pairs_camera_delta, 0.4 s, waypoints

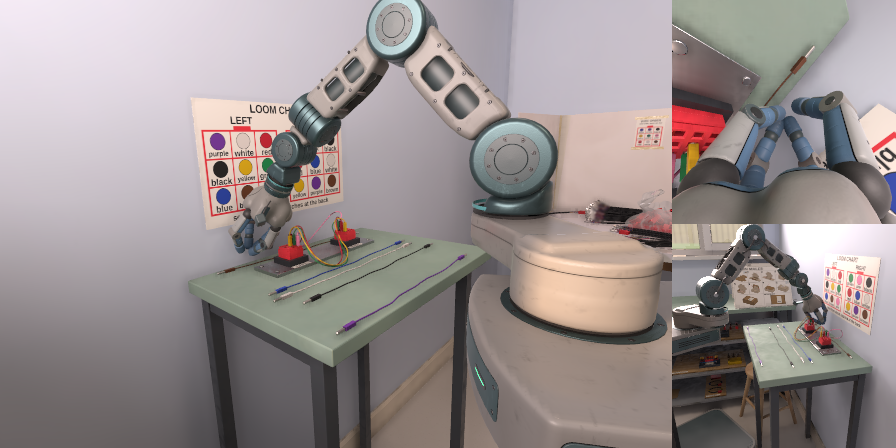R -198 51 847, -44 77 46, -57 -63 52, 1, tips 0 -10 160, 27 0 158, 0 10 160, -11 0 160. Base. Camera 1120, -4 -98 -22

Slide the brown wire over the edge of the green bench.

position x=-2 y=+24 z=+1 rotation rx=+0.0 ry=+0.0 rz=+0.1 grip=-1 thumb thumb_x=+0 thumb_y=+4 thumb_z=-3 index index_x=-8 index_y=+0 index_z=+0 middle middle_x=+0 middle_y=-4 middle_z=-2 ring ring_x=+6 ring_y=+0 ring_z=-2 | base forward=+0 left=+0 turn_left=-0.1
